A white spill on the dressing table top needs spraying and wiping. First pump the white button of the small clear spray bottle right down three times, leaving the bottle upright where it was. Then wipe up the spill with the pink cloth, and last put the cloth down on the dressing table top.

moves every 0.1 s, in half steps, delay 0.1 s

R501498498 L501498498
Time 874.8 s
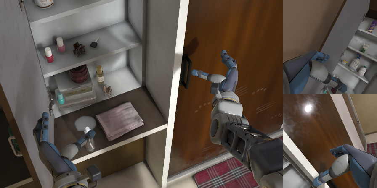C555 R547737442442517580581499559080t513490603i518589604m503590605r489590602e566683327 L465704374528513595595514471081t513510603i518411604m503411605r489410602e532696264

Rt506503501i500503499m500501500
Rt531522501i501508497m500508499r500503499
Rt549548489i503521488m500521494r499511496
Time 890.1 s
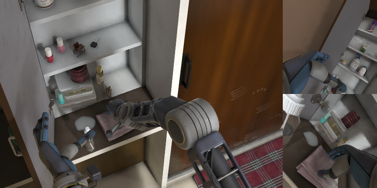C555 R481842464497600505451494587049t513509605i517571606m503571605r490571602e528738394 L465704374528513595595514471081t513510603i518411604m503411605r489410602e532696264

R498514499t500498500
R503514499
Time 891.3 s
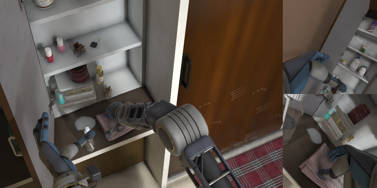C555 R480846465498600503451497587047t513510605i517569606m503570605r490571602e526741395 L465704374528513595595514471081t513510603i518411604m503411605r489410602e532696264

Rt500504500i500495500m500495500r500495500
Rt500505500
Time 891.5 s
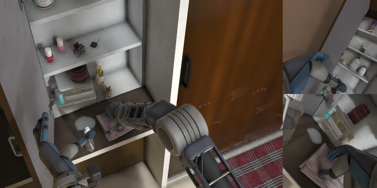C555 R480846465498600503451497587046t513510605i517569606m503569605r490570602e526741395 L465704374528513595595514471081t513510603i518411604m503411605r489410602e532696264

Ri500495500m500495500r500495500
Rt500504500i500495500m500495500r500495500
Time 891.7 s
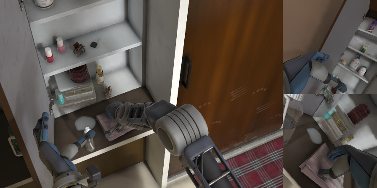C555 R480846465498600503451497587040t513512605i517565606m503565605r490566602e526741395 L465704374528513595595514471081t513510603i518411604m503411605r489410602e532696264

Rt500504500i500494500m500495500r500495500
Rt500504500i500494500m500495500r500495500
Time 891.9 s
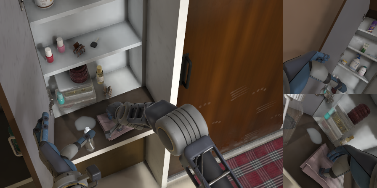C555 R480846465498600503451497587037t513513605i517563606m503563605r490564602e526741395 L465704374528513595595514471081t513510603i518411604m503411605r489410602e532696264

Rt500505500i500494500m500495500r500495500
Ri500494500m500495500r500495500
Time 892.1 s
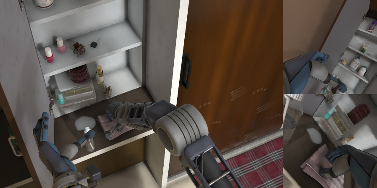C555 R480846465498600503451497587032t513515605i517560606m503560605r490561602e526741395 L465704374528513595595514471081t513510603i518411604m503411605r489410602e532696264

Rt500505500i500493500m500495500r500495500
Rt500505500i500493500m500495500r500495500
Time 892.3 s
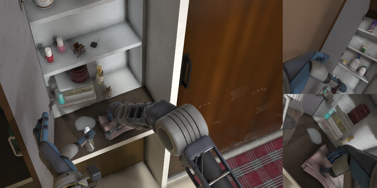C555 R480846465498600503451497587027t513517605i517556606m503557605r490558602e526741395 L465704374528513595595514471081t513510603i518411604m503411605r489410602e532696264

Rt500505500i500493499m500495500r500495500
Rt500505500i500493499m500495500r500495500
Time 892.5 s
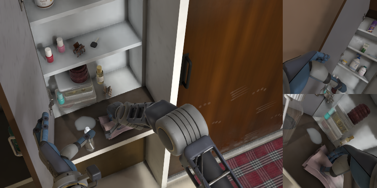C555 R480846465498600503451497587021t512519605i517552606m503554605r490555602e527741395 L465704374528513595595514471081t513510603i518411604m503411605r489410602e532696264

Rt500506500i500493500m500495500r500495500
Rt500506500i500495500m500495500r500495500
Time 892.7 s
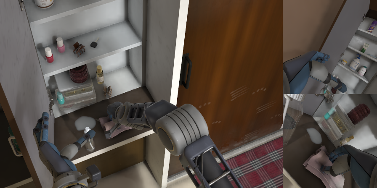C555 R480846465498600503451497587016t512522605i517549605m503551605r490552602e527741395 L465704374528513595595514471081t513510603i518411604m503411605r489410602e532696264

Rt500506500i500494500m500495500r500495500
Rt500507499i500493498m500495500r500495500
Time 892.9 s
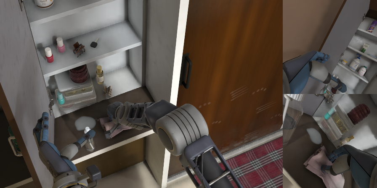C555 R480846465498600503451496587011t512523605i517547606m503549605r490549602e527741395 L465704374528513595595514471081t513510603i518411604m503411605r489410602e532696264

Rt500508499i500492498m500495500r500495500
Rt500504499m500494500r500495500
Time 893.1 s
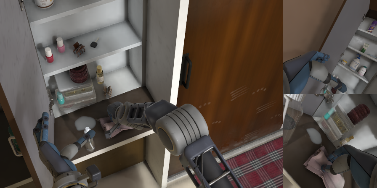C555 R480846465498600503451496587009t512524605i518544606m503547606r490546602e527741395 L465704374528513595595514471081t513510603i518411604m503411605r489410602e532696264

Ri500498499m500494499r500495500
Rm500493499r500494500
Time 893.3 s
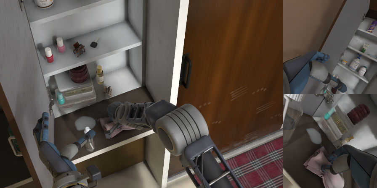C555 R480845465498600503451496587008t512523606i518543606m503545606r490543602e527741395 L465704374528513595595514471081t513510603i518411604m503411605r489410602e532696264

Rt501513497i499494498m500497498
Rt503526492i498488495m501494496
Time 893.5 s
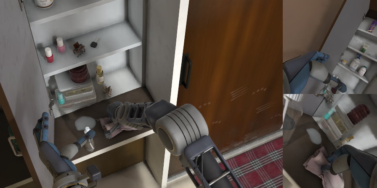C555 R480845465498600503451496587007t512522606i518542605m503542606r489540603e527741395 L465704374528513595595514471081t513510603i518411604m503411605r489410602e532696264

Rt504537484i498481491m501491494
Rt505539481i499479489m501490494
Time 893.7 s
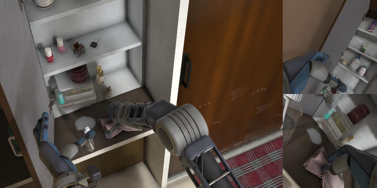C555 R480846465498600503451496587005t511524605i515541605m503542605r489538603e527741395 L465704374528513595595514471081t513510603i518411604m503411605r489410602e532696264

hold
Rt506538481m502490495
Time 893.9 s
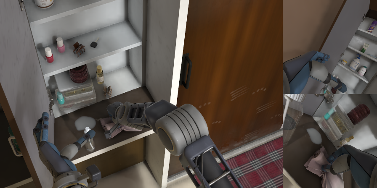C555 R480846465498600503451496587004t511525605i517541605m502542605r489539603e527741395 L465704374528513595595514471081t513510603i518411604m503411605r489410602e532696264

Rt506539481
Rm502489494
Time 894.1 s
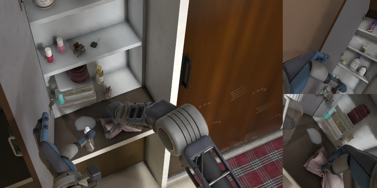C555 R480846465498600503451496587004t512525605i517541605m503542605r489539603e527741395 L465704374528513595595514471081t513510603i518411604m503411605r489410602e532696264

hold
hold
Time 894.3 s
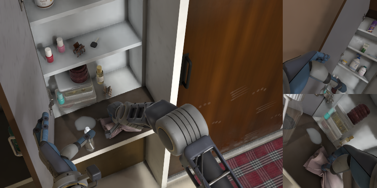C555 R480846465498600503451496587004t512525605i517541605m503542605r489539603e527741395 L465704374528513595595514471081t513510603i518411604m503411605r489410602e532696264

R499496497i497479488
R497486497500498500500
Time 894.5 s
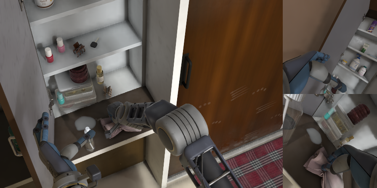C555 R480845465498600503451496587004t512525605i517541605m502542605r489539603e526741394 L465704374528513595595514471081t513510603i518411604m503411605r489410602e532696264

R492472499503492503500
R487462499507484508500
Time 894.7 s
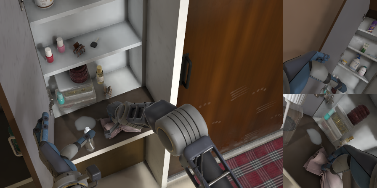C555 R479844464498600503450496587003t513526605i518542605m501542605r489538603e528739395 L465704374528513595595514471081t513510603i518411604m503411605r489410602e532696264

R481460498510474511500
R473464497511468514500
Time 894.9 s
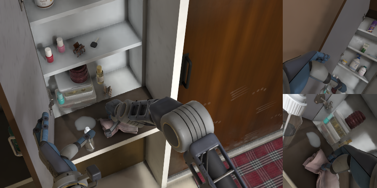C555 R478840464494600506444492583003t513526605i518542606m501541605r489538603e536738399 L465704374528513595595514470081t513510603i518411604m503411605r489410602e532696264

R466472498511468514500
R459482499511468514500
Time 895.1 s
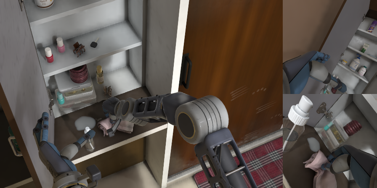C555 R474836464489599509435485575003t514526605i518543606m501541605r489538603e544740403 L465704374528513595595514471081t513510603i518411604m503411605r489410602e532696263

R455492497512466517500
R457498498512466517500
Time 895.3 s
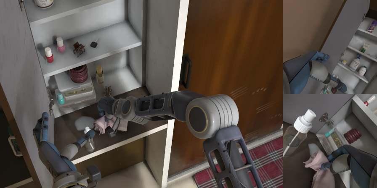C555 R468835464480597512425477562003t515527605i519543606m501541605r489538603e550745407 L465704374528513595595514470081t513510603i518411604m503411605r489410602e532696263

R457500498512466517500
R457500498513466515500
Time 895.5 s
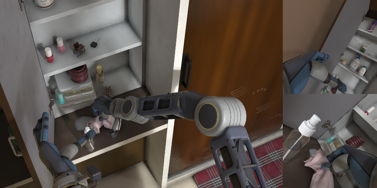C555 R464835464475596514421472554003t515527605i519543606m501541605r489538603e555754411 L465704374528513595595514470081t513510603i518411604m503411605r489410602e532696264

R457502498513468515500
R457504498510468516500
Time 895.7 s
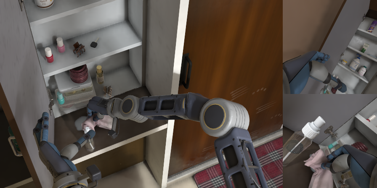C555 R458835464467593515416463539002t516527605i519544606m502541605r489538603e558762413 L465704374528513595595514470081t513510603i518411604m503411605r489410602e532696264

R459510499510466516500
R461516500511470514500m503490495
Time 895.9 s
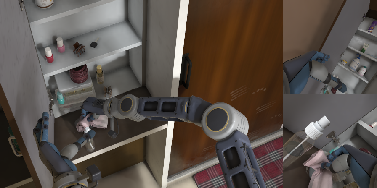C555 R453836464460590514414457527002t516528605i519544606m502541605r489538603e558773413 L465704374528513595595514471081t513510603i518411604m503411605r489410602e532696264

R464524497507482508500i496476487
R469528497503494503500
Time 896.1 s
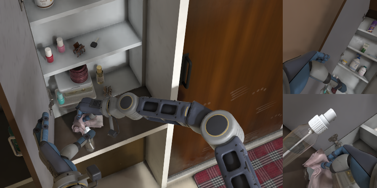C555 R450838464456589513413454520002t517528605i519544606m502541605r489538603e555781413 L465704374528513595595514471081t513510603i518411604m503411605r489410602e532696264

R475526497
R483524499m503490494
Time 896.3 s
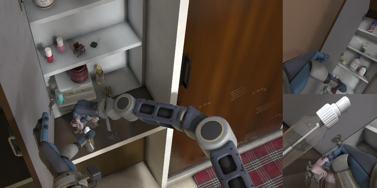C555 R447841464455588513413454519002t517528605i518544606m502540605r489538603e552785411 L465704374528513595595514471081t513510603i518411604m503411605r489410602e532696264

R490516498
R496512498
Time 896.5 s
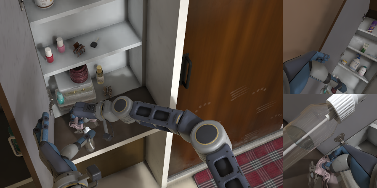C555 R445844464455588513414453519002t517528605i518544606m502540605r489538602e550787411 L465704374528513595595514471081t513510603i518411604m503411605r489410602e532696264

Rt501536481i496475487
R497508497
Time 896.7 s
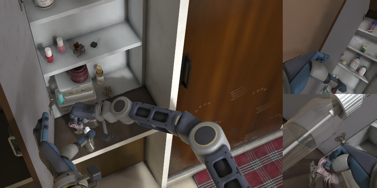C555 R445844464455588513414453519002t517528605i518545606m502540605r489538602e550787410 L465704374528513595595514471081t513510603i518411604m503411605r489410602e532696264

hold
hold
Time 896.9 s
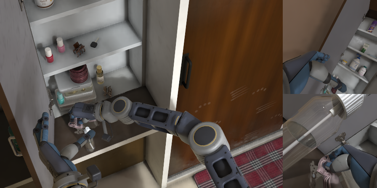C555 R445844464455588513414453519001t517528605i518544606m502540605r489538602e550787410 L465704374528513595595514471081t513510603i518411604m503411605r489410602e532696264

hold
hold
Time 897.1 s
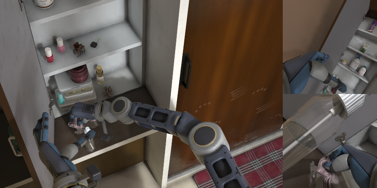C555 R445844464455588513414453519001t517528605i519545606m502540605r489538602e550787410 L465704374528513595595514471081t513510603i518411604m503411605r489410602e532696264

hold
hold
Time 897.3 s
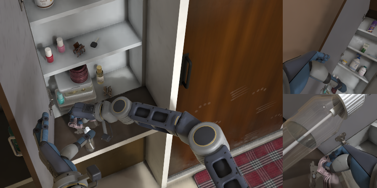C555 R445844464455588513414453519001t517528605i519545606m502540605r489538602e550787410 L465704374528513595595514471081t513510603i518411604m503411605r489410602e532696264

R500508496
R502506490
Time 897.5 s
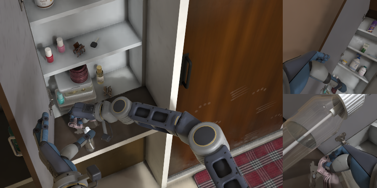C555 R445844464455588513414453519001t517528605i519545606m502540605r489538602e550787410 L465704374528513595595514471081t513510603i518411604m503411605r489410602e532696264

R507504484
R512504474
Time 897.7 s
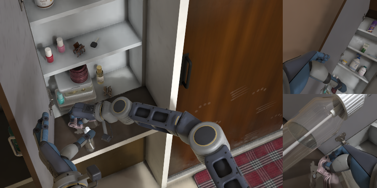C555 R445844464455588514414453519001t517528605i519545606m502540605r489538602e552787411 L465704374528513595595514471081t513510603i518411604m503411605r489410602e532696264

R518506469
R528506473
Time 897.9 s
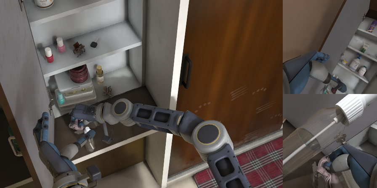C555 R446844461455588514414453519001t517528605i519545606m502541605r489538602e555785412 L465704374528513595595514471081t513510603i518411604m503411605r489410602e532696264

R534504483
R539504496
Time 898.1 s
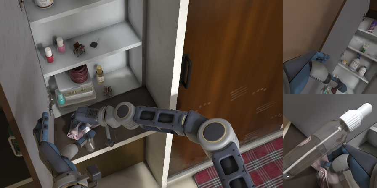C555 R449844459455588514414453519001t517528605i519545606m502541605r489538602e560784413 L465704374528513595595514471081t513510603i518411604m503411605r489410602e532696264

R541504505
R542504510
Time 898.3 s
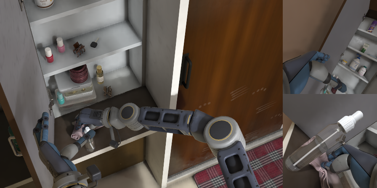C555 R453844459455588513414453519001t517528605i519545606m502541605r489538602e564784414 L465704374528513595595514471081t513510603i518411604m503411605r489410602e532696264

R538504513500500500500
R518504515
